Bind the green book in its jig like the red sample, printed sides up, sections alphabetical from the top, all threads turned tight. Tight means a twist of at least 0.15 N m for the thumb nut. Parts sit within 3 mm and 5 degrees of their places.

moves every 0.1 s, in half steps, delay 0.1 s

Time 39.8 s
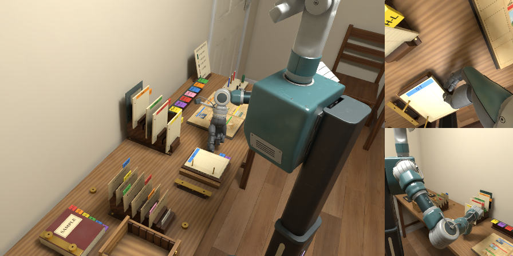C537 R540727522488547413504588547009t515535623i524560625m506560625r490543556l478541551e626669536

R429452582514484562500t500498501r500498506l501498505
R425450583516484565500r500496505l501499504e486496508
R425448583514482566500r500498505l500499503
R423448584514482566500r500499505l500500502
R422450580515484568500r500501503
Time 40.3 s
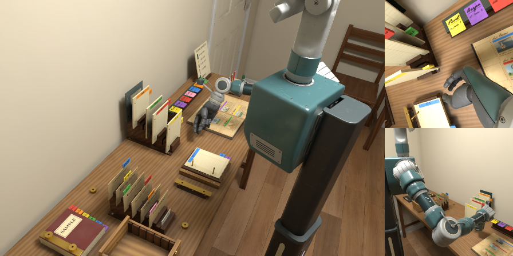C537 R524716543477548415457573553012t515533624i524561626m506561625r490540562l478540555e623668538

R419452575515484568500r500500502l501500502
R415458566514482566500
R412464554514482566500l500500502
R412474539514484562500l500500502
R417480526512486556500
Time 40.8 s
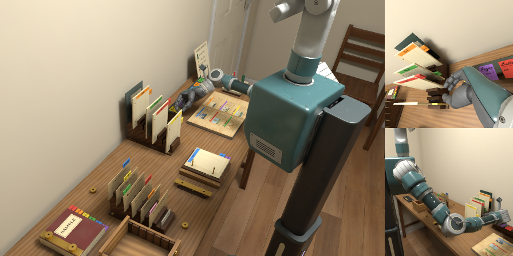C537 R503705562464540416418530549013t515533624i524561626m506561625r490540566l479539558e603673537

R432486504510488542500
R453492483507494525500
R477496477
R495498485502500504500
hold
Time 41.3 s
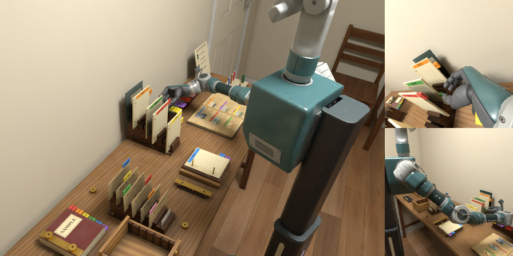C537 R488702564459534415410499543013t515533624i524561626m506561625r490540566l479539559e584671535

hold
hold
hold
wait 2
R500498496
R496496486
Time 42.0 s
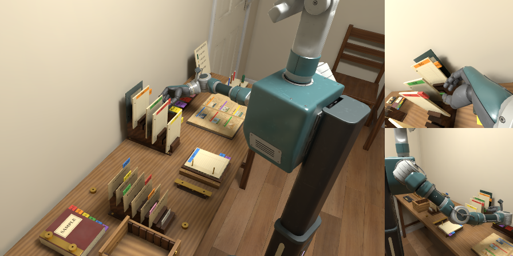C537 R488702563459534415410499543013t515533624i524561626m506561625r490540566l479539559e584672534

R491494475
R488494468
R486496464
R485496465
R485498467t500502500i500495499m500498500
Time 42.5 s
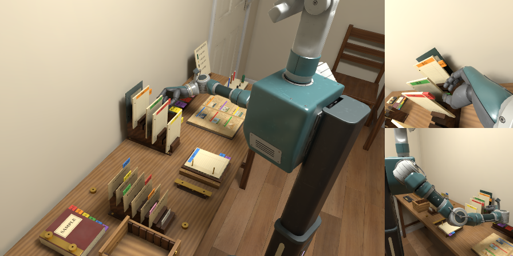C537 R486701558459534415410499543013t515533624i524561626m506561625r490540566l479539559e586675532

R489498474t500505500i500493499m500495500
R494500481i500494500
Rt500504500i500495500m500495500
R499500494499500498500t500499500i500498500m500495500
Rt500499500i500500499m500495500
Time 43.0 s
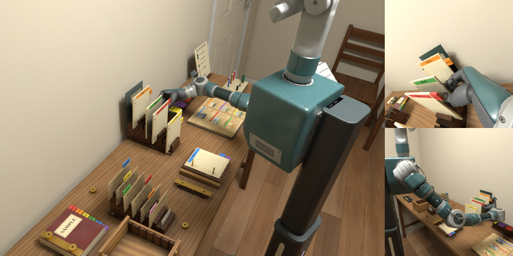C537 R484701553459534415410499543003t515537625i524555626m506556625r490540566l479539559e586677530

Rt500505498i499497499m500499499
Rt501513496i499495498m499499498r500501498l500500498
Rt501517495i498493498m499496497r500500497
Ri498493497r500500497l501500497
R502496499t501514495i498492497m500494497r500500497
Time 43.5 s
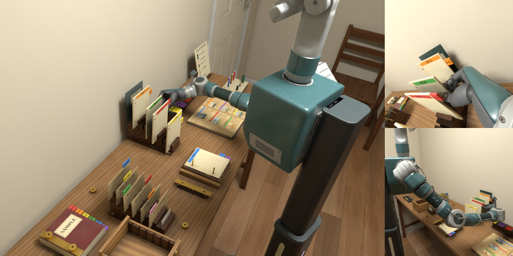C537 R483701553459534415410499543001t515538624i524553625m506554625r490541564l478539558e586677530

R503492503r500500497l501501498
R507486510r500500497l500501498
R510476517
R510460517r500501497l500500498
R506436515e513478525
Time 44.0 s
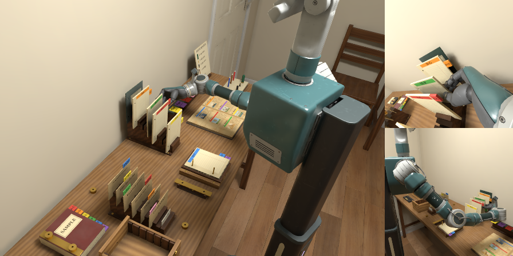C537 R485699555459534415410500543000t515538624i524553625m506554625r490540560l479540554e587676532

R503414507r500501498l500501498
R501396502
R499390498r499501498l500501498
R499386498
R508398492497500493500
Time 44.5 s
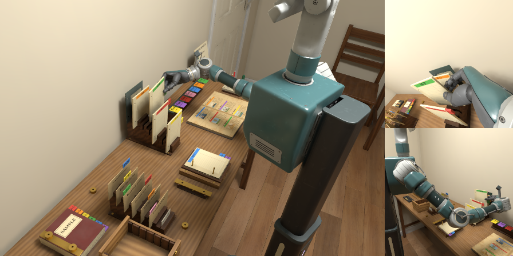C537 R486678558459534415410499543000t515538624i524553625m506554625r490542557l478541552e591671537

R521418482493500484500
R534442472489502474500
R542456466485502467500
R546464465482502464500e540468526
R545474463482500464500
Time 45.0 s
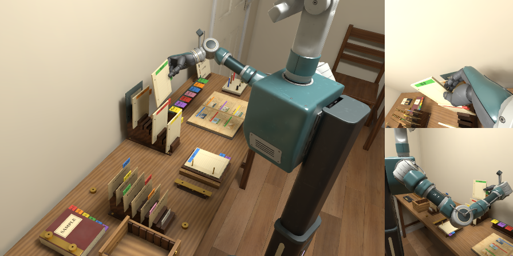C537 R492659553464535413411517543000t515538624i524553625m506554625r490542556l478542551e599664544

R545488463482500464500
R544500461484500463500
R544514461484502463500
R547528462484502463500
R547544462482500464500
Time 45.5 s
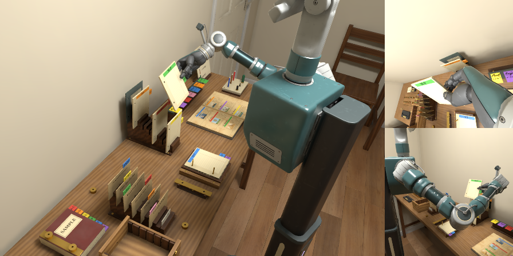C537 R503657544473531409423549539000t515538624i524553625m506554625r490542556l478542551e608658547

R547556462482500464500
R546566460484500463500
R546568460484500463500
R546570460484500463500
R546568460484502463500
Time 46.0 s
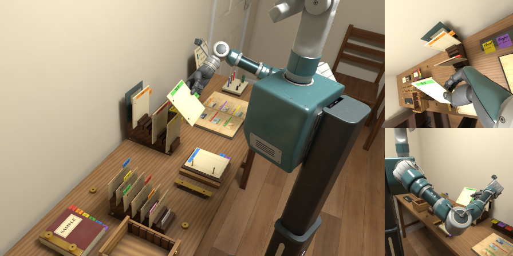C537 R514669536481525405441574532000t515538624i524553625m506554625r490542556l478542551e615659546

R547568462485502465500
R547568462483500466500
R546570460482500464500
R546570460484500463500
R548570461484502463500t502513495i498491497m499495498r500501500
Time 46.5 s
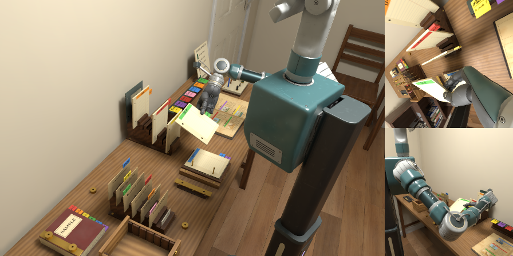C537 R526686526486515402467592519000t515538624i524553625m507554625r490542556l478542551e621662543

R548568461484502463500
R543568464485500467500
R536566469488500473500
R523556479492500482500
R512540488
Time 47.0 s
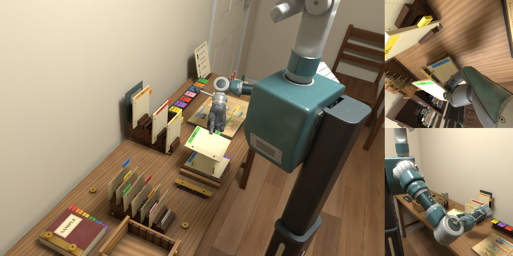C537 R538705517488504401499600505001t515537624i524552625m506554625r490543556l478542551e623666540

R504524494
R501510497502500499500
hold
R498498496
hold
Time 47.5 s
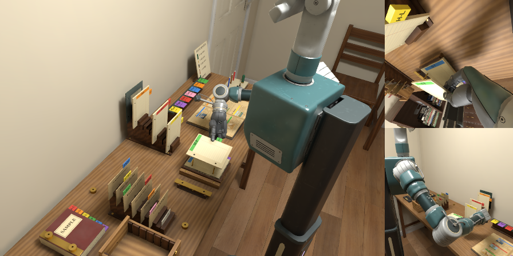C537 R539712516488504401503600503001t515537624i524552625m506554625r490543556l478542551e623668539

hold
hold
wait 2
R500498500
hold
R499498498
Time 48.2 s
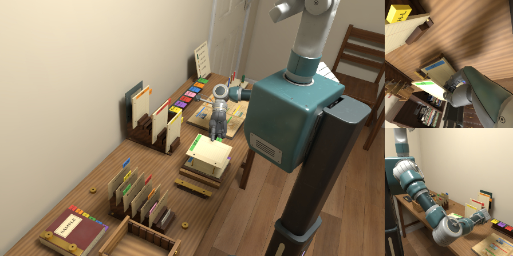C537 R539712516488504401503600503001t515537624i524552625m506554625r490543556l478542551e623668539

hold
Rm500496498
hold
R499500498497500499500
R501504497
R501510497496502495500
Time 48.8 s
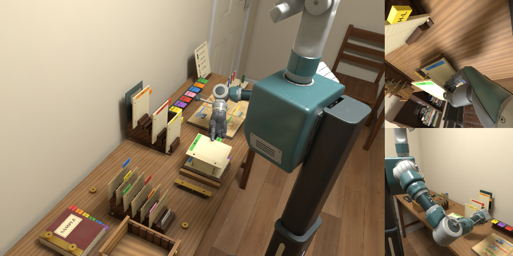C537 R539711516488504401503600503001t515537624i524552625m506554625r490543556l478542551e623668539

R503516497495504493500
R501520497492504492500e491502500
R500522496
R501520497
R501520497
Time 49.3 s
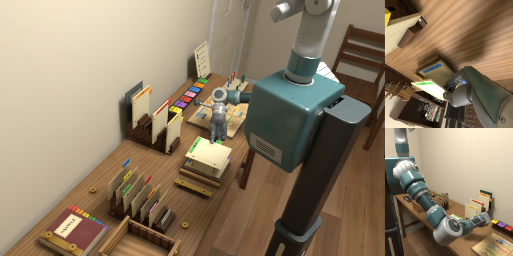C537 R539715516486499401508600498001t515537624i524552625m506554625r490543556l478542551e621669538

R501516497
R500512496
hold
hold
R499500498
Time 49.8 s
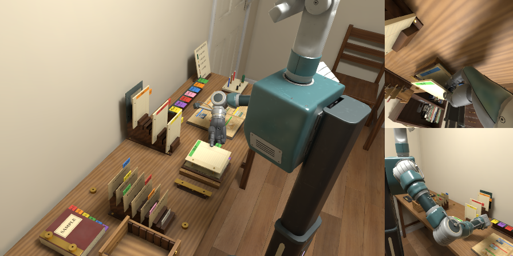C537 R539719516486499401508600498001t515537624i524552625m506554625r490543556l478542551e620670537

hold
hold
Rt503514495i498491496m500497499
hold
hold
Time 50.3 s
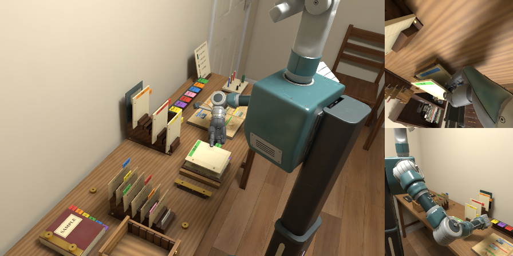C537 R539719516486499401508600498001t515537624i524552625m506554625r490543556l478542551e620670537

R501498497506500499500
R499498498513500499500
R499498498524500500500
R498500496531498501500
R500502496538498501500
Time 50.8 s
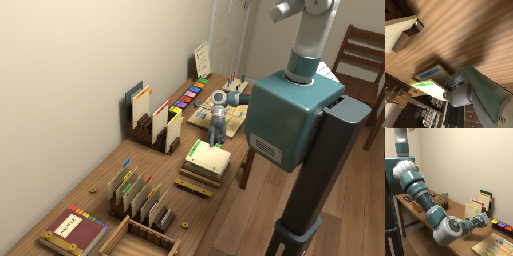C537 R539720516486508401508599506000t515537624i524552625m506554625r490543556l478542551e621669538

R500502496538498503500
R500500496538498503500
R500500496538498501500
R498500496529500500500t503513496i497491496m499495498
R498500496521500502500
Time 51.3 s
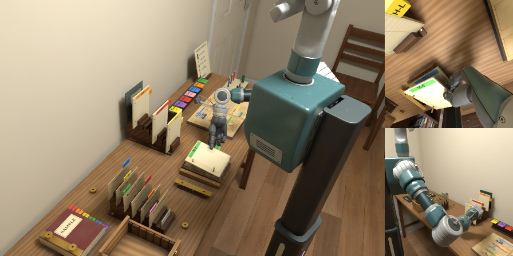C537 R539721516487539409506592538000t515538624i524552625m507555626r490543556l478542551e626665540

hold
R500500496504500500500
Rt504512496m500493496
hold
R499498498
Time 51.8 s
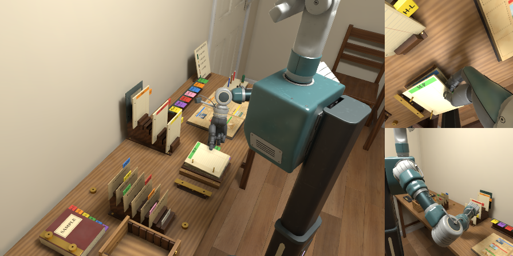C537 R539722516487547413506588547000t515539624i524553626m506555626r490543556l478542551e626664540

R499500498t501506498i499494498m500498499
R501504497t499500500i500499500m500501501
R501506497t499499500i500501500m500502501
Rt499498500i499501499m499502500
Rt500498500i499501499m499502500
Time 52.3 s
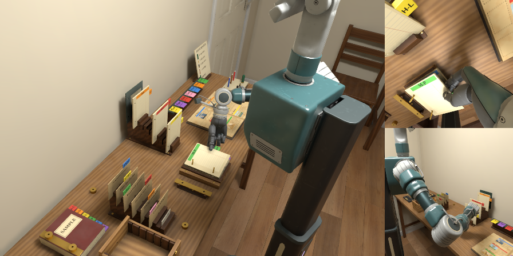C537 R539722516487547413506588546003t516537624i525555626m506556626r490543556l478542551e626664540

Rt500497500i500502500m500503500
Rt500496500i500504500m500504500
Rt500499500
hold
hold
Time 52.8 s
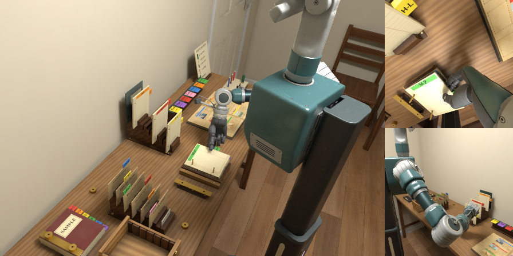C537 R539723516487547413506588547011t515533624i524560626m506560626r490543556l478542551e626665540

R503500503i500499500
R506502508m500502500
R509506516m500501500
R512508521
R513514529
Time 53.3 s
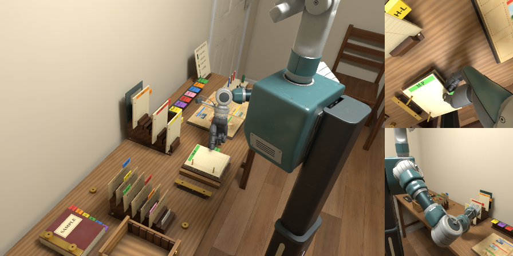C537 R540723518487547413506588546011t515534624i524560626m506561626r490543556l478542551e627664540

R510516537502498505500
R491502543506492528500m500499500
R469484549511486550500t500499500i500501500r500499502l500499502
R456474550514484562500r500499504l500499503
R452472550516482565500r500497505l501497504
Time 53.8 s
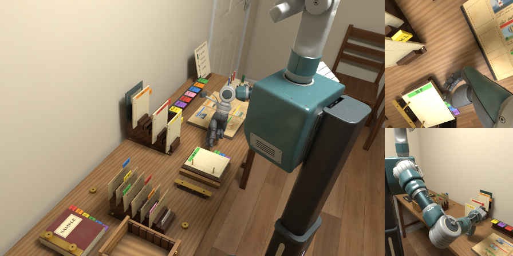C537 R538724529482548414483585550011t515534624i524560626m506561626r490542557l478541552e630663540

R450472550514482566500r500499506l501499505
R450472550514482566500
R449472549514482566500r500501503l500500503
R451472548514482566500r500500502
R449472549514482566500m501500499r500500502l500500502
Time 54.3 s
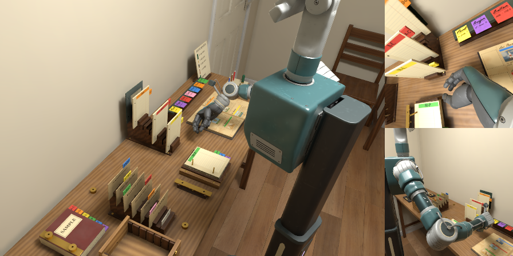C537 R526717541471545416438558553012t515533624i524561626m506561626r490541564l478539558e631666537

R449474549514482566500
R450474546516482565500
R452476539514484562500
R462482513510490542500
R473490488505494522500
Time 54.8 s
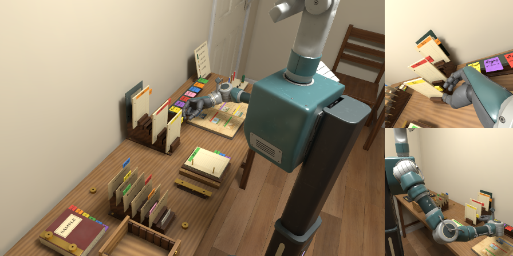C537 R514710554461536415411509545012t515533624i524561626m507561625r490541566l478539560e615677532

R489496481
hold
hold
hold
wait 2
R494496485
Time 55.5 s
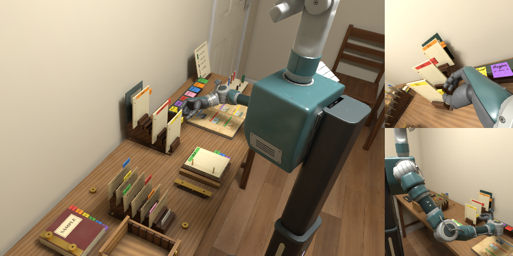C537 R510709553460534415410499543012t515533624i524561626m507561625r490541566l478539560e612679530

R487494475
R483496466502500499500
R485498465
R486498463
R485498465t500502500i500496499m500498500
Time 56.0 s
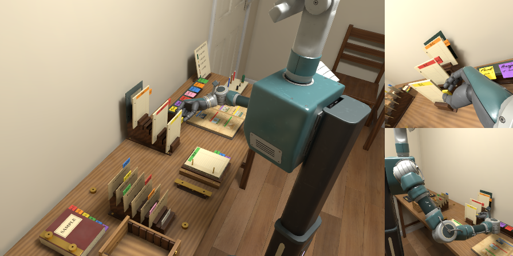C537 R508709548460535415410499543012t515533624i524561626m507561625r490541566l478539560e612680529

R488500473t500504500i500494499m500496500e503502497
R491500480t500504500i500495500m500496500
Rt500504500i500496500m500496500
Rt500504500i500495500m500496500
Rt500499500i499500500m500496500
